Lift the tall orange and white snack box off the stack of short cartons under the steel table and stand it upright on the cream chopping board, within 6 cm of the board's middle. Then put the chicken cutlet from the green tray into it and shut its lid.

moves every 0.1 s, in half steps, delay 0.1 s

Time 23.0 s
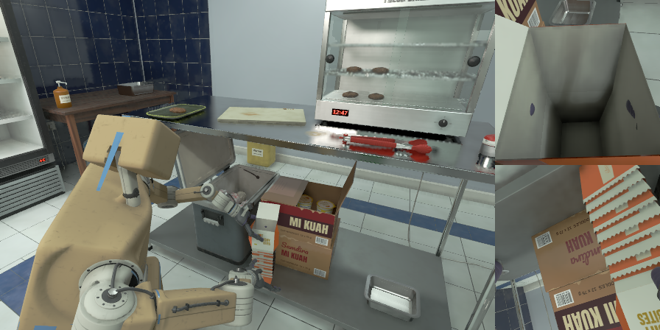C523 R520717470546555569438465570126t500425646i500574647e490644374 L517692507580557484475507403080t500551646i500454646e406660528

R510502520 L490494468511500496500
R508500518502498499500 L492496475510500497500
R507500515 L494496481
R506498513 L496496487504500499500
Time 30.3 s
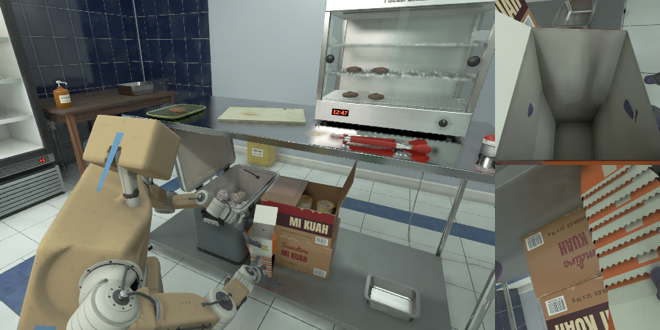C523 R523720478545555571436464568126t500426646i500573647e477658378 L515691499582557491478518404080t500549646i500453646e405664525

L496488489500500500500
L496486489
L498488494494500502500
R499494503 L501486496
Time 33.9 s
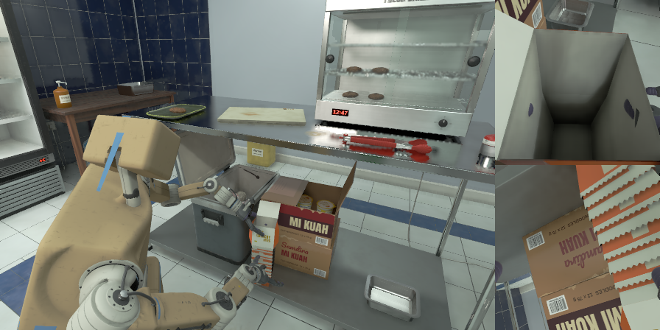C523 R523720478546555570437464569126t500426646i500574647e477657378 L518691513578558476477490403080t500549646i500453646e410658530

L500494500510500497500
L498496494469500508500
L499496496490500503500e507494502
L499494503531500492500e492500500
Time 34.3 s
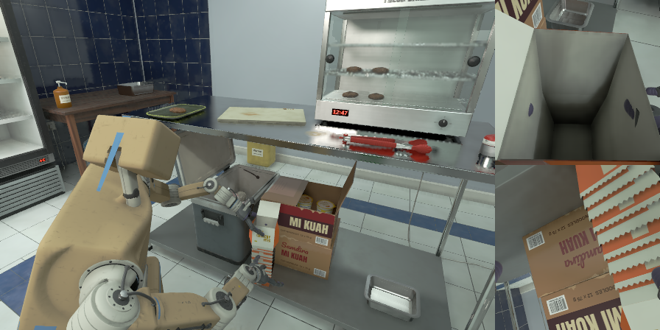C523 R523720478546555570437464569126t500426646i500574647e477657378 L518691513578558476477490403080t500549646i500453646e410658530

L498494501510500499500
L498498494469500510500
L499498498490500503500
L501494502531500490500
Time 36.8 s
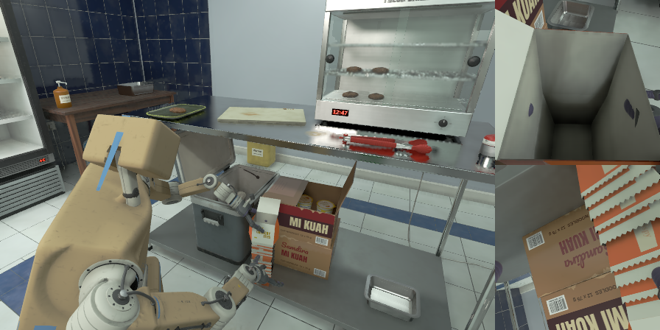C523 R523720478546555570437464569126t500426646i500574647e477657378 L518686513578559477477491403080t500549646i500453646e410655531

L503510510513500496500
L498510492494500502500
L493504479475500506500
L499498498500500500500
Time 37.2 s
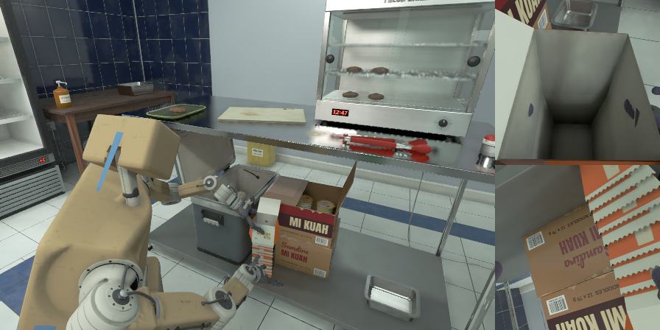C523 R523720478546555570437464569126t500426646i500574647e477657378 L518688513577559476477490403080t500549646i500453646e410656530

L505496523531500492500
L500494506510500497500
L493496477473498506500
L498496492492498502500
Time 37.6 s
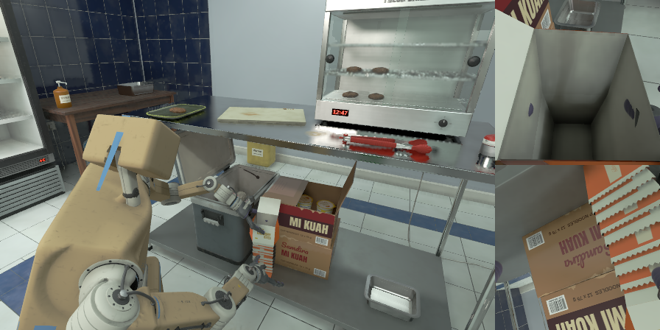C523 R523719478546555570437464569126t500426646i500574647e477657378 L518688513578558477477493403080t500549646i500453646e410657530

L504494520529500493500
L500496506510500497500
L493498477473500506500
L498496492492500502500
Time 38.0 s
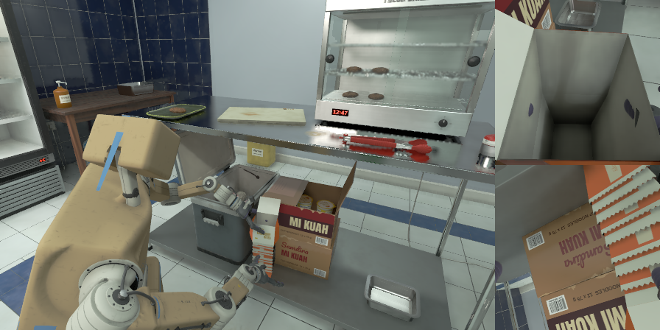C523 R523719478546555570437464569126t500426646i500574647e477657378 L518688513578558478478494403080t500549646i500453646e410657530

L504494520527500494500
L500494506508500498500e500494506
L493498477473500506500
L498496492492500502500
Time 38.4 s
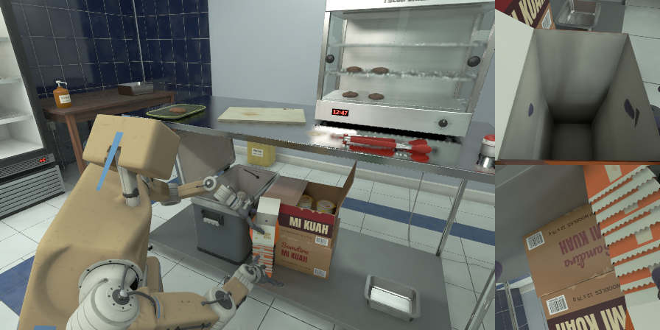C523 R523720478546555570437464569126t500426646i500574647e477657378 L518688513578559478478493403080t500549646i500453646e410656531

L504494520529500493500
L502494506510500497500
L493498477471500507500
L497496490490500503500
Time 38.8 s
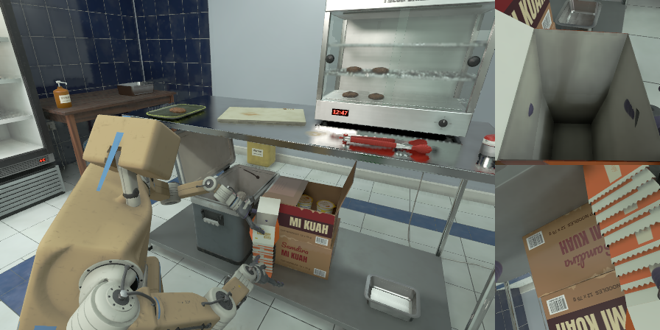C523 R523719478546555570437464569126t500426646i500574647e477657378 L519688513578558478478493403080t500549646i500453646e410656530

L504494520529500493500
L500496506510500497500
L493498479473500506500
L497496490492500502500
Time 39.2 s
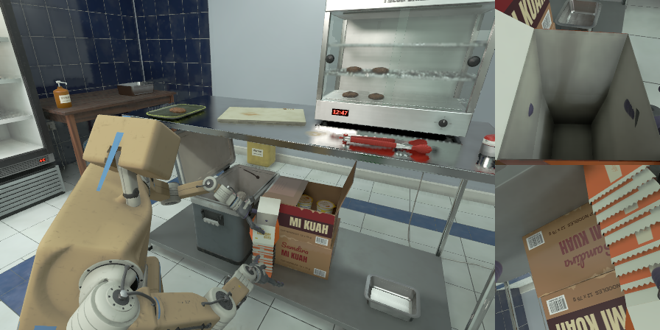C523 R523719478546555570437464569126t500426646i500574647e477657378 L518688513578559478478493403080t500549646i500453646e410657530

L505494522529500493500
L503494516523500493500
L498494492492500502500
L495484485483500505500
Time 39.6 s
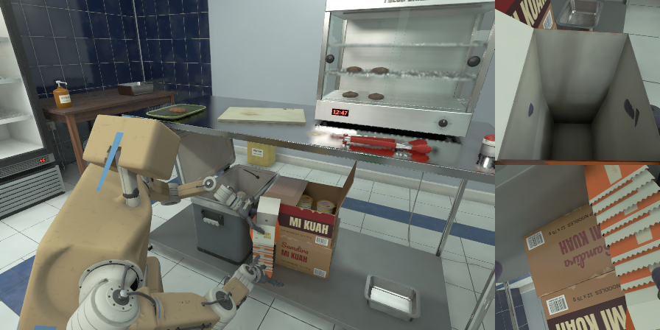C523 R523719478546555570437464569126t500426646i500574647e477657378 L519688515579558481477499403080t500549646i500453646e410657530

L497476490490500503500
L497482497
hold
hold
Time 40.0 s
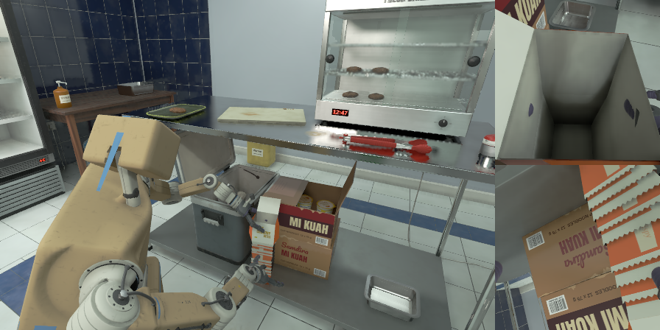C523 R523719478546555570437464569126t500426646i500574647e477657378 L518685513578559478478493403080t500549646i500453646e411656531

hold
R494492502500494494500t500505500i500495500
R490486507499486490500 L499496498
R488484510498482486500t500505500i500495500 L498496494
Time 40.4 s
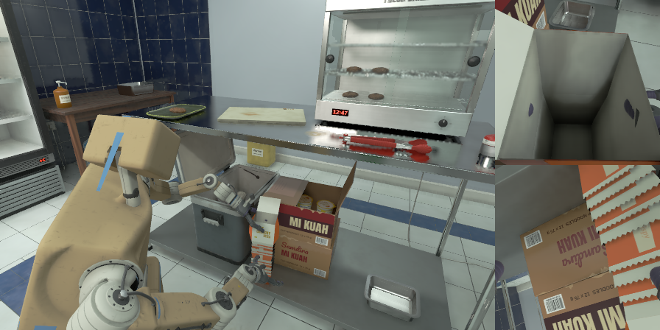C523 R522719479544554572433467566124t500430646i500570647e478657378 L518685513578559478478493403080t500549646i500453646e411656531

R487484511498480486500t500507502i500488503 L496496489502500499500
R487484511498480486500t500501500i500499500 L493498479506500498500
R488484510498480486500t500508502i500485503 L491500471510500497500
R488484510498480486500t500497499i500505499 L490502461513500496500
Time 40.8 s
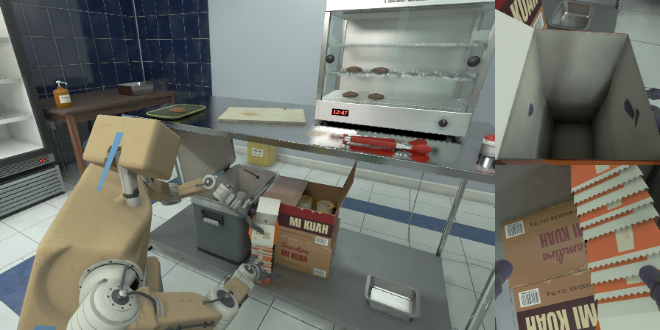C523 R520716481539551577421475557111t500435647i500563648e479656378 L517686510578559480478497403080t500549646i500453646e410657530

R487484511498480486500i500505498 L488502456515500495500
R487484511498480486500 L485500452515500495500
R487482512500480485500 L485500452515500495500
R488482510500480485500 L489500457513500496500
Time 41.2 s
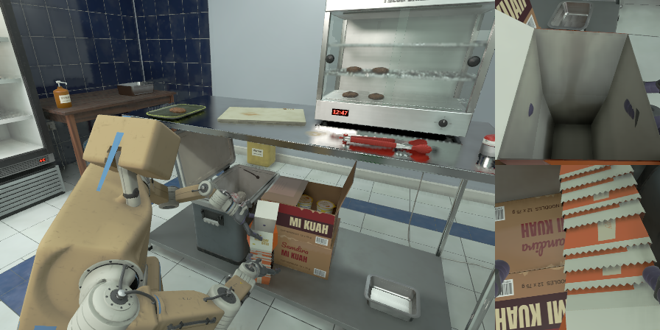C523 R517713484533548581412485545119t500431646i500567647e481654378 L515687500580558486478508403080t500549646i500453646e408661527

R488484510498482486500i500501500 L491500463511500496500
R487482512498482486500 L492500467510502497500
R486480515500482487500i500502500 L494500473504500499500
R488480516500482487500 L495500478500500500500
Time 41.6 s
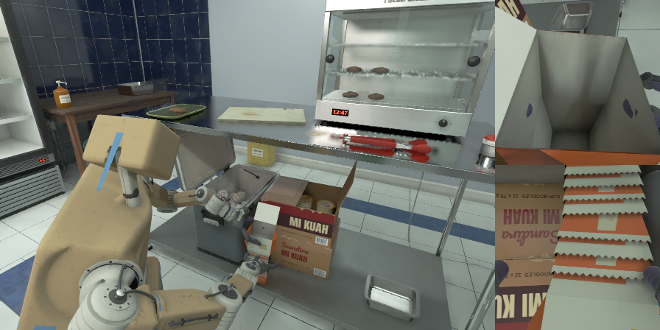C523 R515711486526546585405495532120t500431646i500567647e482652379 L514687495581558491477517404080t500548646i500452647e408664525

R490482514499486490500i500502500 L496500487
R493484511500492494500 L497498490497498499500
hold
R497492505
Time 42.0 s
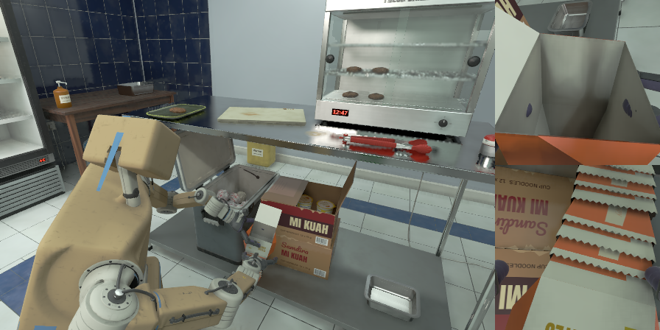C523 R514710488521546586403501523121t500431646i500568647e482650380 L513687494581557492477519405080t500548646i500452647e407664524

L500498494494498500500
hold
hold
R494496495t500495500i500507500
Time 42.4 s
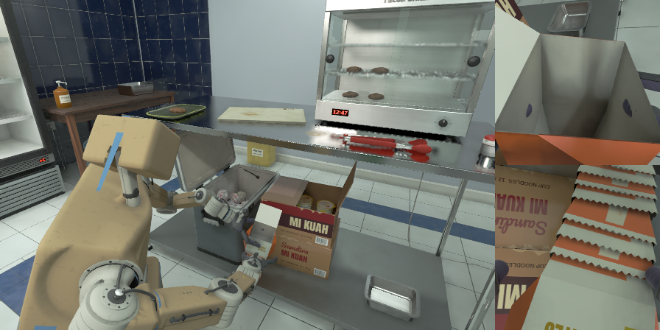C523 R514710488521546586403501523121t500431646i500568647e482650380 L513687494581557491476519405080t500548646i500452647e407664524

R492498488t500494500i500508500
R488500481503504503500i500508499
R486502477504502507500i500502500
R483500485507500517500i500498500
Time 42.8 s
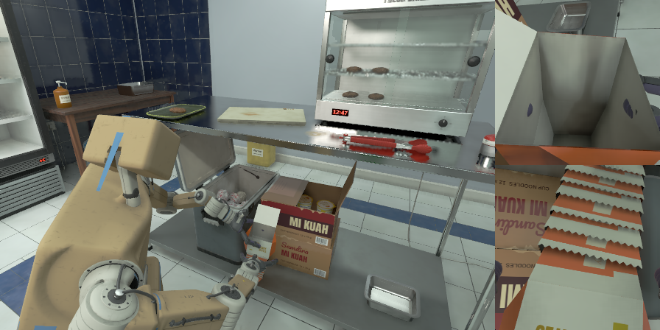C523 R512710485521545587403498524126t500425646i500577646e485652375 L513688493581557491477517404080t500548646i500452647e407665524

R481498493510498524500
R480496498512498526500i500498500
R483494499512498524500
R489494499507498515500
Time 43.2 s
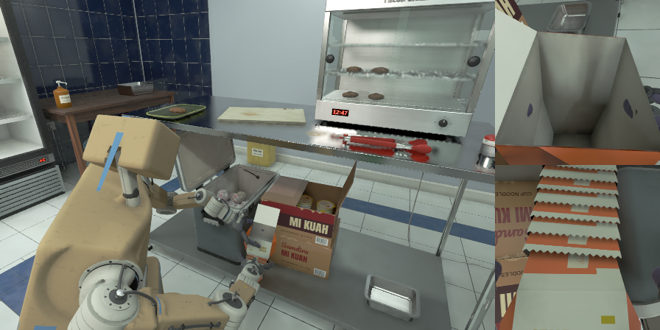C523 R508710484512541590405480522126t500425646i500574646e484654373 L513688493581557491478517404080t500548646i500452647e407665524

hold
hold
hold
L498494501499500498500
L498492501499500496500e491498505
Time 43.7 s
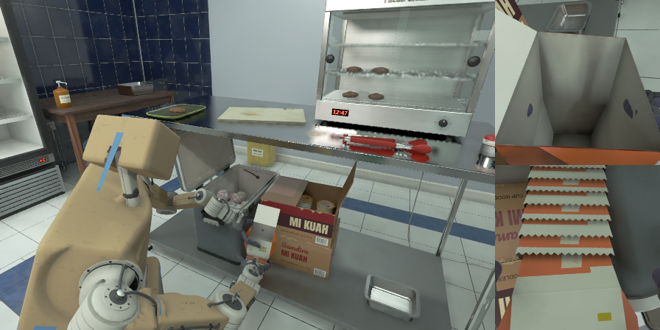C523 R507710484511541591405477522126t500425646i500574646e484654373 L513687494582557491478517404080t500548646i500452647e407665524

L497494503498500492500
L497496503495502491500
L495496504495502489500
L495494504495502489500
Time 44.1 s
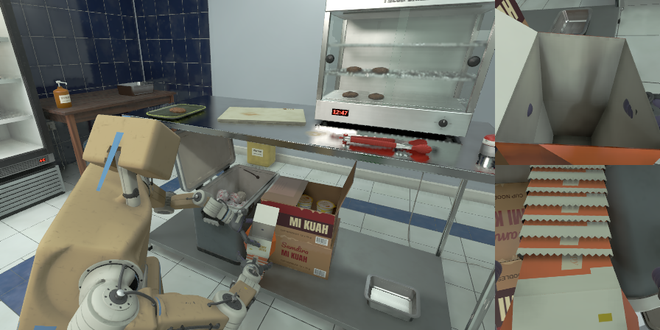C523 R507710484511541591405477521126t500425646i500574646e484654373 L513687494584553489478515404080t500548646i500452647e402665524

L495496504494502487500
L495498506493502485500
L494502506494502487500
L493502504494502487500
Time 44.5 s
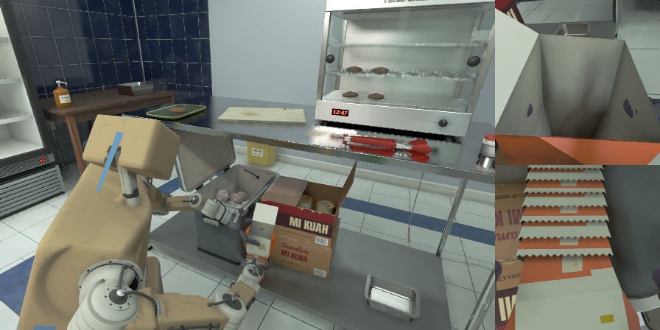C523 R507710484511541591405477521126t500425646i500574646e484654373 L512687495588545486478513403080t500548646i500452647e396666523

L495502504495500489500
L495500504495500489500
L497500503495500491500
L496498501498500492500
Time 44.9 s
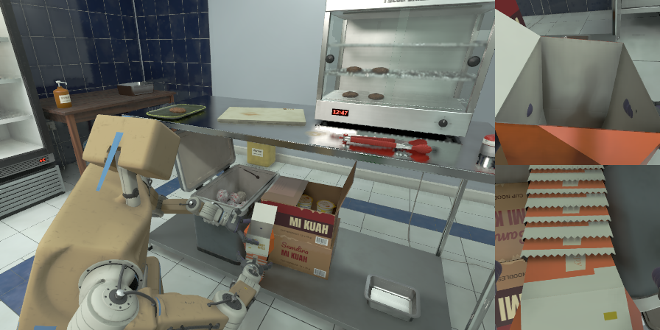C523 R507710484511541591405477522126t500425646i500574646e484654373 L511687497591537484478512403080t500548646i500452647e392668522

R499496498
L499498498
hold
hold
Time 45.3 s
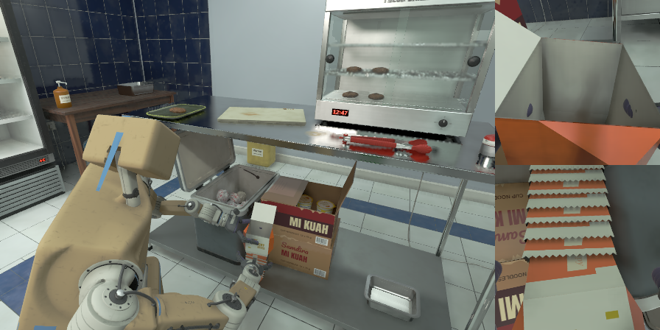C523 R507710484511541591405477522126t500425646i500574646e484654373 L511687497592535484478512403080t500548646i500452647e391668521

R499494498496508499500
R497492499492516500500
R497490499489522499500
R497490499487526500500
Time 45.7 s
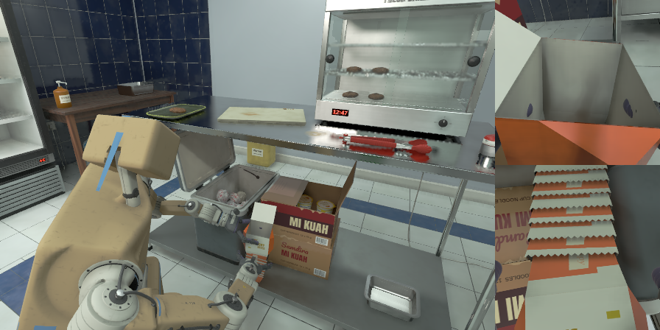C523 R507710484519545587408479532126t500425646i500574646e485654372 L511687497592535484478512403080t500548646i500452647e391668521

R497490499485528498500
R498488501483528499500
R498488501485526498500
R501492502487524500500
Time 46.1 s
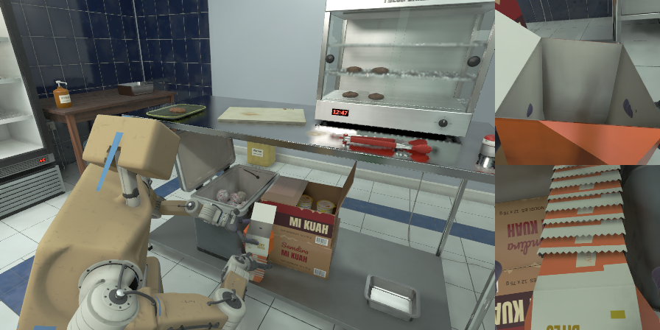C523 R508708484535554576415484551126t500425646i500574646e483653375 L511687497592535484478512403080t500548646i500452647e391668521

R508502506
R518510509496508499500
hold
R503500501
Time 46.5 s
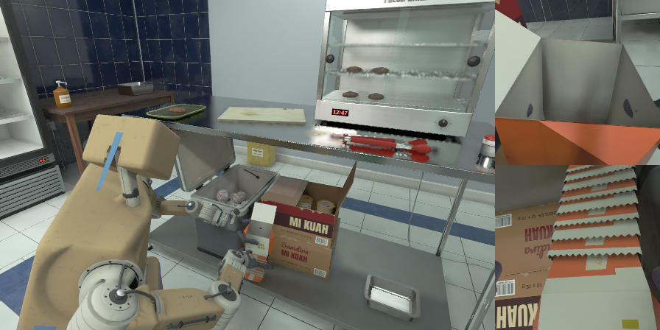C523 R510710486541557571419486557126t500425646i500574646e480653380 L511687497592535484478512403080t500548646i500452647e391668521

hold
hold
hold
hold
R504498499
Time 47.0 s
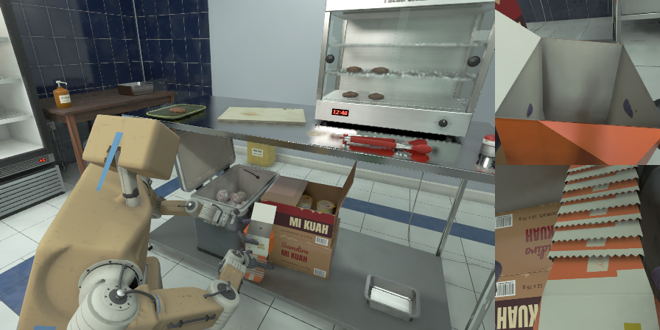C523 R510710485541557571419486557126t500425646i500574646e480653380 L511687497592535484478512403080t500548646i500452647e391668521

R508498498
R508498498
R508498498
R508498498
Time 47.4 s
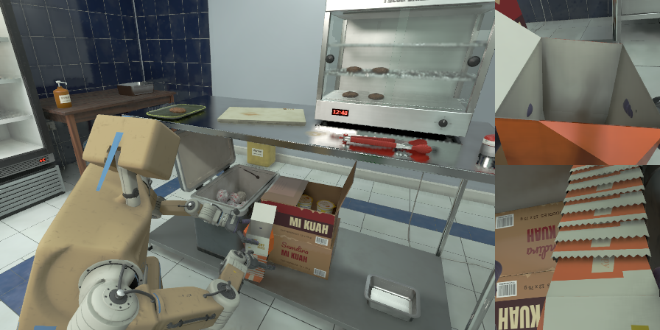C523 R512711485541557571419486557126t500425646i500575646e480653380 L511687497592535484478512403080t500548646i500452647e391668521

R509498495i500499501
R509500495
R511500495i500496502
R510498497i500495502
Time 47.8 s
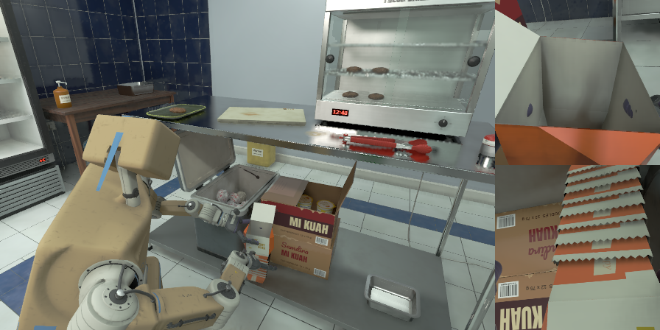C523 R514711485541557571419486557126t500425646i500576646e480652380 L511687497592535484478512403080t500548646i500452647e391668521

R508496498i500496501
R506498498i500497501
R505498496
hold
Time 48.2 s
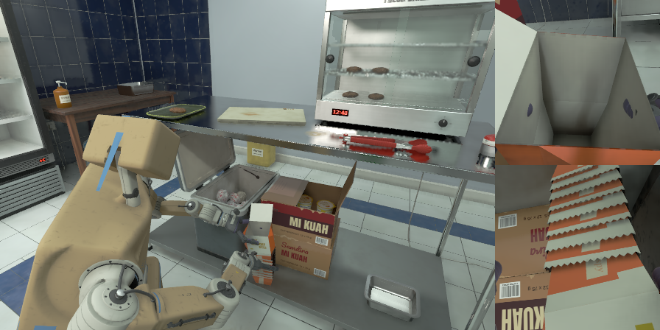C523 R515712485541557571419487557126t500425646i500575646e480652381 L511687497592535484478512403080t500548646i500452647e391668521

hold
Ri500496502
hold
R499494498
R496492495i500495502 L503496501499500503500
R493488492 L508494504499500504500
R491484484i500496501 L513494508498498507500
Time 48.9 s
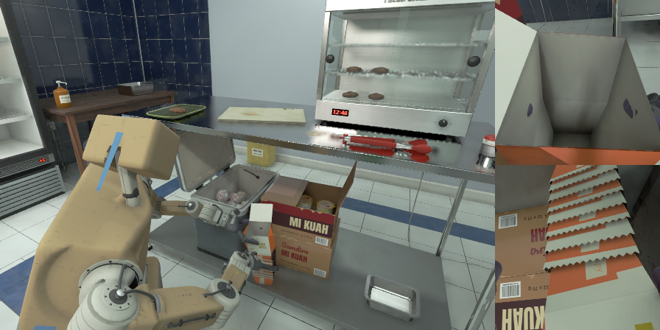C523 R515711484541557571419487557126t500425646i500573647e481652379 L512687497592536484478511403080t500548646i500452647e393668521

R491482478i500500499 L517492515495498510500
R492478469i500503499 L520492523493498511500
R492476463 L520492531490498509500
R496476455501500496500 L518492536487498506500
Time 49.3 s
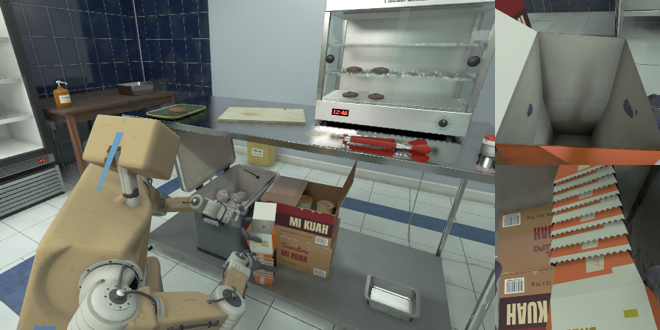C523 R513708479541557571419487558126t500425646i500573647e486653371 L515687501590541483479505402080t500548646i500452647e398665524

R500478452500500492500 L513494540487498504500
R503480449498500492500e527494454 L510496539487500504500
R504482446498500492500e525490454 L509496535489500504500
R504482446497500490500 L507494529490500503500
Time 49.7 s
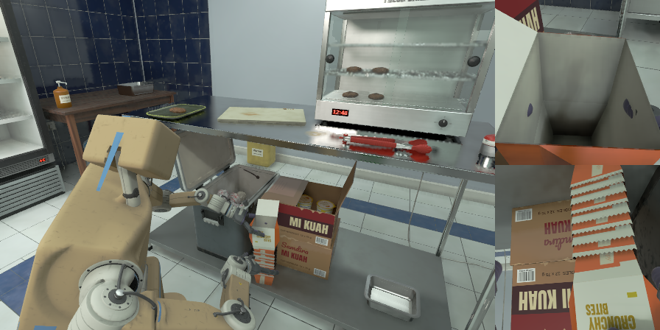C523 R514703469544556571419491558126t500425646i500574647e492652361 L518686509588542480480495402080t500548646i500452647e401662527

R503482451497500490500 L505492523492500502500
R505482455497502490500 L505488515494500502500
R504484461498502492500 L502480508496500501500
R502486468498500494500 L499472504
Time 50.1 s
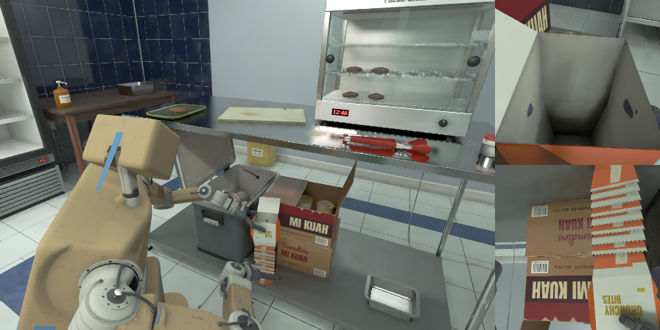C523 R515700459548554569419498559126t500425646i500574647e495651353 L520685513588542477480490403080t500548646i500452647e403660529

R502490472499500496500 L501468502
L499478498
hold
hold
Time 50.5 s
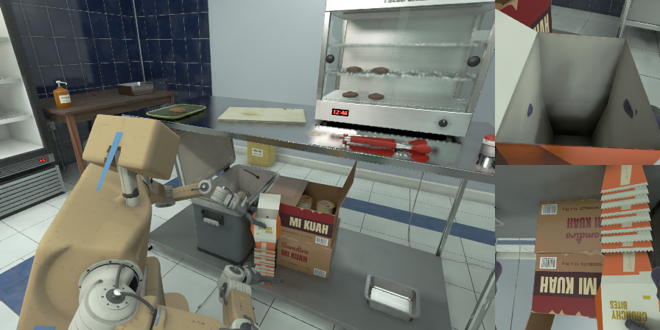C523 R515699455549554568419500559126t500425646i500574647e496650350 L520681514588542477480489403080t500548646i500452647e403659530

R499496498
R500496492 L500492500
R503490463500506500500 L500472500
R509484430500512500500 L501450502
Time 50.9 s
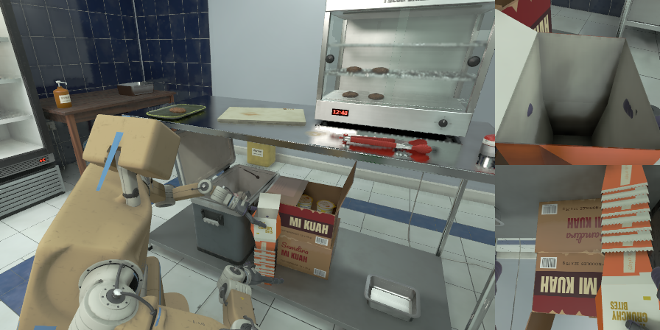C523 R516699452550554568420500560126t500425646i500574647e497650347 L520679514588542477480489403080t500548646i500452647e404658530

R513480402500518500500e510488426 L503436501
R517480386500520500500e509482415 L501438496
R518478377498522501500e503480409 L495448464501502497500e511486509
R518476377498522501500e497478409 L488462428503504495500
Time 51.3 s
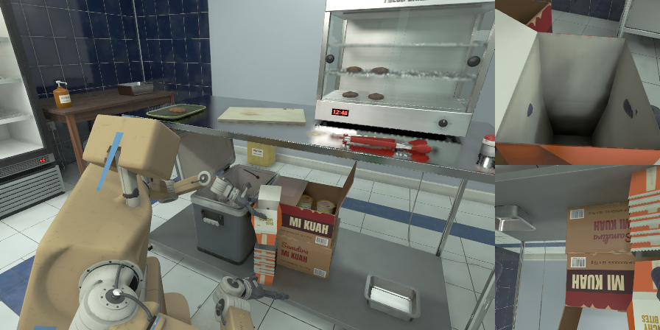C523 R519695430559554560428500570126t500425646i500574647e499647330 L520667512588542477480489403080t500548646i500452647e406654533

R517476375498524501500e490474409 L483472400504506492500
R516478378500524500500e485472412 L480480389506508492500
R518478377500522500500e479470414 L479484385506508492500
R517478379498522501500 L478486383503508491500
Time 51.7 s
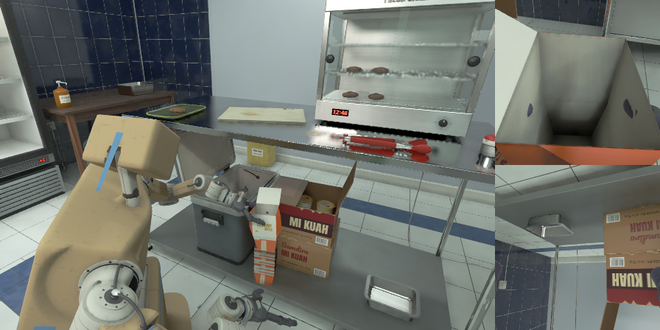C523 R524690404567555550440499580126t500425646i500574647e496641311 L516663490589538475475494403080t500548646i500452647e408659529

R516480397498520501500 L480484383503508491500
R512484417500516500500 L481484385504508492500
R507490454500510500500 L483486405504506492500
L485488425502504493500
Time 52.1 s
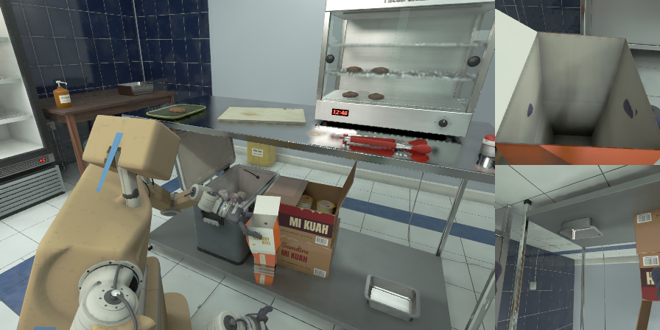C523 R526687387571556542449499586126t500425646i500574647e490637298 L513660467590534472470499405080t500548646i500452647e413667519

L491492457
L497496484500502500500
hold
hold
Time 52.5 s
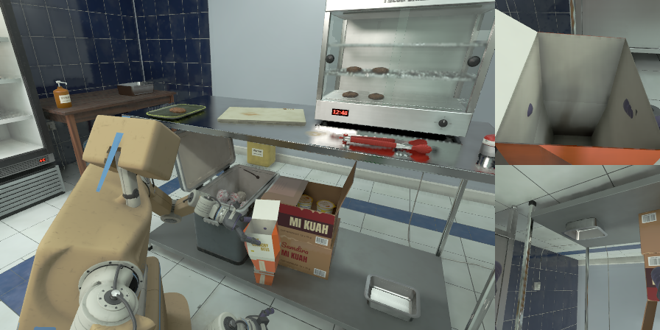C523 R527687387572556541450500587126t500425646i500574647e490636298 L512660461590533471469499405080t500548646i500452647e415670515

hold
hold
R496500501
R494502502 L499498503
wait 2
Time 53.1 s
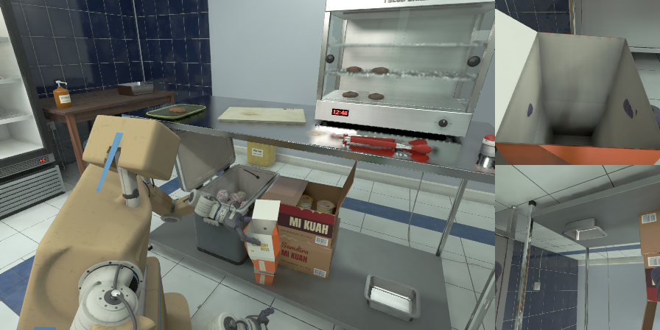C523 R526688387571556541450500587126t500425646i500574647e490637299 L512660462590533471469499405080t500548646i500452647e415670515

L498496501
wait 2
R496492501 L498490501502500499500e498498494
R498484501e491494499 L498482501e498492494
R497476499499500498500e486492494 L497474499e496482493
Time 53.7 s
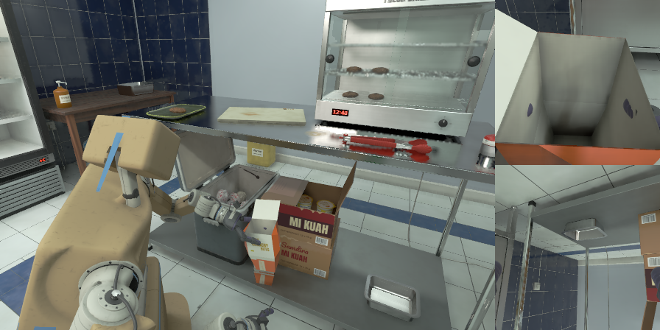C523 R527687387572556542450500587126t500425646i500574647e490636298 L512659462590533471469500405080t500548646i500452647e415669515

R496474499e486486494 L499472498500500500500e496476495
R496464501e488474495 L500464500e496470493
R498460501e488464495 L498458501e494464494
R497454499e486458496 L498452501e494456494
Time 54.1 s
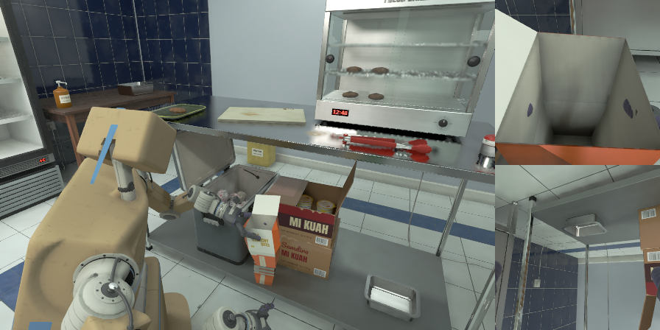C523 R527680387572556541450500587126t500425646i500574647e487631297 L512653462590532471469500405080t500548646i500452647e414662514

R497448499e488454495 L498446501e496450495
R496442499502500499500e488450495 L498440501e501448497
R496440499e491448497 L498438501499500498500e504446499
R496450499e491454499 L500446500e501452496
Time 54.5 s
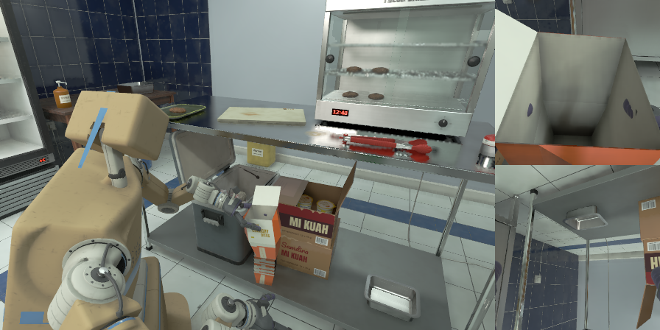C523 R527669387572555542450500587126t500425646i500574647e484621296 L512642462590532471469500405080t500548646i500452647e414651513

R498456501e492458500 L500454500e498456494
R498456501e492460502 L497454499e498456492
R498458501e492460500 L497456499e495458491
R497456499e492458500 L498454501e495456491
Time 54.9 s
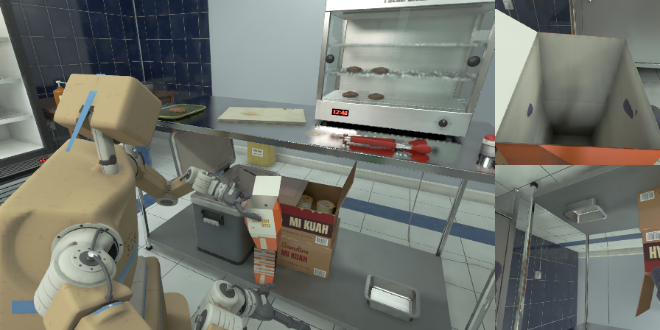C523 R527660387572555542450500587126t500425646i500574647e482613296 L512632462590532471469500405080t500548646i500452647e413642512

R497454499e492458500 L498454501e498456492
R498456501e492460502 L498454501e498456494
R498458501e492462502 L498456501e498458492
R498458501e492462502 L498456501e496458493
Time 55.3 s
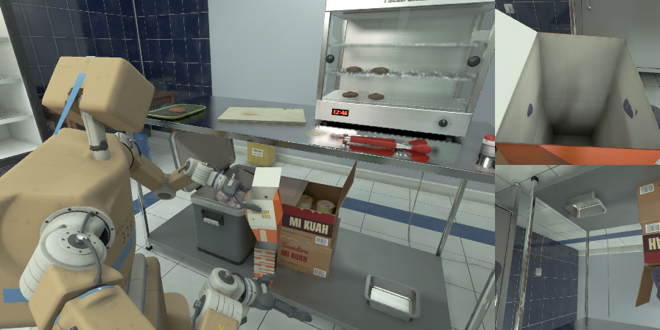C523 R527651387572555542450500587126t500425646i500574647e480604296 L512623462590532471469500405080t500548646i500452647e412633511

R497456499e492460502 L498456501e498456494
R497454499e492460502 L497454499e500456494
R497456499e494462502 L497456499e500458492
R498462501e492464502 L498460501e497460490
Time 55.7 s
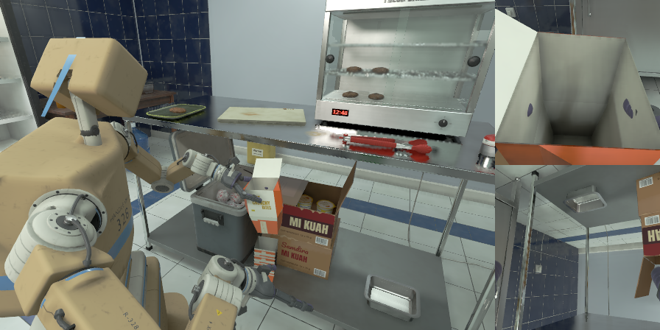C523 R526642387572555542450500587126t500425646i500574647e479596296 L512614462590532471469500405080t500548646i500452647e411625510

R500456500e492460502 L498456501e498456492
R498454501e492460502 L498454501e498456494
R497456499e494462502 L498456501e500458494
R498462501e495464504 L498460501e498460492
